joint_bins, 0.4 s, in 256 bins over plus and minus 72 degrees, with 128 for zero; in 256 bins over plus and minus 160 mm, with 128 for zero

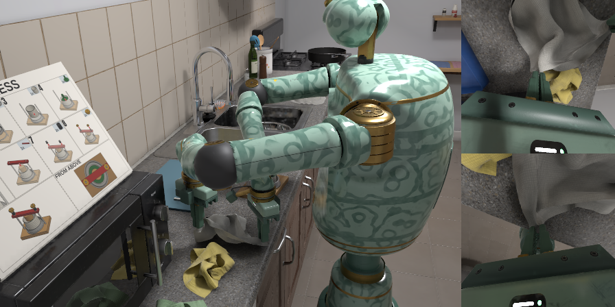R joints 90 -10 -116 99 104 -77 100, 279 90 31, 0 0 -100, 53 -85 0, 8. L joints 92 32 -106 100 111 -88 -23, 449 138 88, 1 1 -100, -88 47 0, 2. Torso joints 427. Base. Camera 128 1126 726, 20 -90 -39, -98 -21 -4

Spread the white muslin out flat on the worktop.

139 140 134 142 136 124 119 11 133 126 130 125 138 122 126 0 128 128 128 128
